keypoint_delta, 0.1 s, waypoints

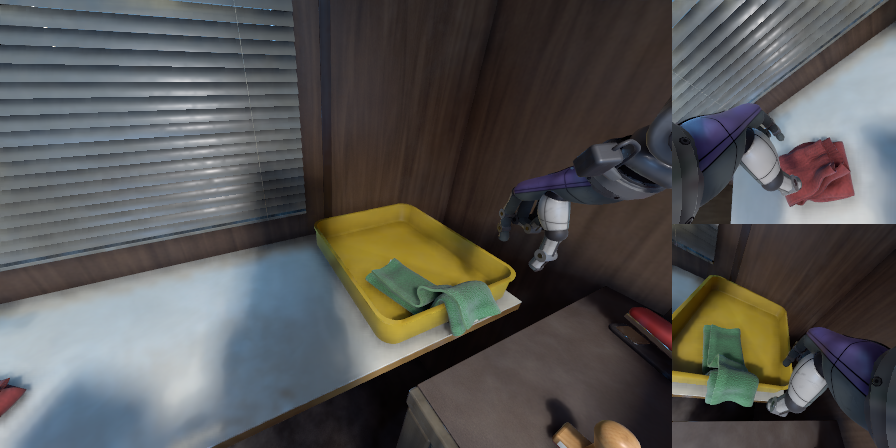R 277 214 306, 0 100 0, -3 0 100, 37, tips 15 11 125, 16 82 126, 6 44 74, -10 41 66. L -509 283 139, 0 100 0, 39 0 -92, 42, tips 15 -8 124, 15 -86 125, 6 -44 74, -10 -41 66. Base. Head 12 30. Camera 1229, 0 50 87, 100 0 0

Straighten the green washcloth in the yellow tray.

R483503512503499506495499496t500502500i500498500m500500500r500500500 L499499500500501504504501496t501500500i500500500m500500500r500500500 B500500500
